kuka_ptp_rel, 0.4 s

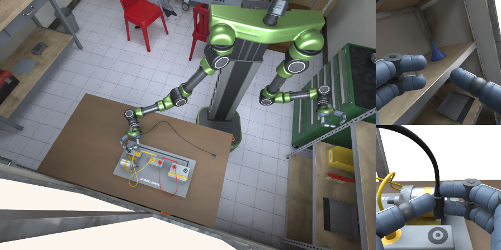R joints 68 31 55 87 -92 -8, 530 -733 963, 97 -26 0, -26 -96 8, 5, tips 0 -12 127, 12 10 130, -12 11 131. L joints 78 -7 134 82 -98 11, 376 530 1124, 92 37 12, 38 -81 -45, 24, tips 0 21 129, 12 -20 131, -12 -20 131. Torso joints 589. Base. Camera 871 -388 2095, -42 2 -91, -3 100 4

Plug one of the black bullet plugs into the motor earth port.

R: PTP_REL {A1 -0.19, A2 0.27, A3 -3.93, A4 0.49, A5 0.78, A6 -3.14}
R: GRIP(0.0)
L: GRIP(23.7)
